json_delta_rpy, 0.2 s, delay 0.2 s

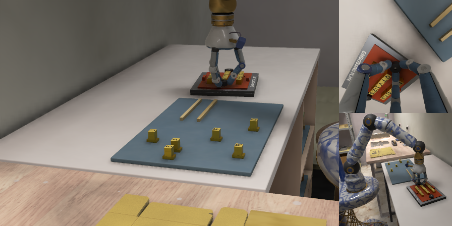R 496 -170 37, 0 1 -100, 97 24 0, 20, tips 0 -18 145, 15 10 146, -16 9 146. Base. Camera 165 1185 395, 32 -90 -31, -94 -33 -3

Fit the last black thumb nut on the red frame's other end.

{"arm": {"position": {"x": 0.1, "y": 0.0, "z": 8.2}, "rotation": {"roll": 0.0, "pitch": -0.1, "yaw": 15.3}, "grip": 0.15, "thumb": {"thumb_x": 0.0, "thumb_y": -5.6, "thumb_z": 1.7}, "index": {"index_x": 6.7, "index_y": 4.5, "index_z": 2.6}, "middle": {"middle_x": -6.7, "middle_y": 3.5, "middle_z": 2.6}}}
